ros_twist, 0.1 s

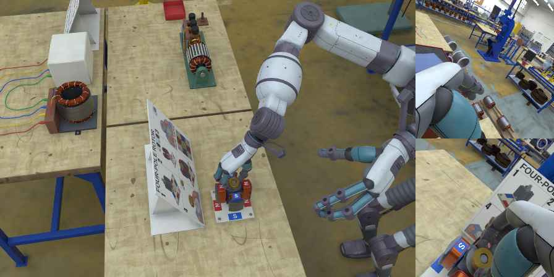R 799 25 156, -2 0 -100, 96 27 -2, 30, tips 19 33 153, 34 84 154, 9 82 154. L 668 323 577, 81 -27 -52, -30 -95 3, 119, tips 21 14 152, 30 -130 154, 6 -130 154. Base. Camera 963 770 1267, -6 -65 -76, -100 10 0

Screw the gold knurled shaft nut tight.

right_twist: {linear: {x: -0.003, y: -0.002, z: -0.001}, angular: {x: -0.01, y: -0.06, z: -1.76}}
right_gripper: {position: 0.015}
right_thumb: {thumb_x: 0.000, thumb_y: 0.000, thumb_z: 0.000}
right_index: {index_x: 0.000, index_y: 0.000, index_z: 0.000}
right_middle: {middle_x: 0.000, middle_y: 0.000, middle_z: 0.000}
left_twist: {linear: {x: 0.000, y: 0.000, z: 0.000}, angular: {x: 0.00, y: 0.00, z: 0.00}}
left_gripper: {position: 0.119}
left_thumb: {thumb_x: 0.000, thumb_y: 0.000, thumb_z: 0.000}
left_index: {index_x: 0.000, index_y: 0.000, index_z: 0.000}
left_middle: {middle_x: 0.000, middle_y: 0.000, middle_z: 0.000}
cmd_vel: {linear: {x: 0.000, y: 0.000}, angular: {z: 0.00}}
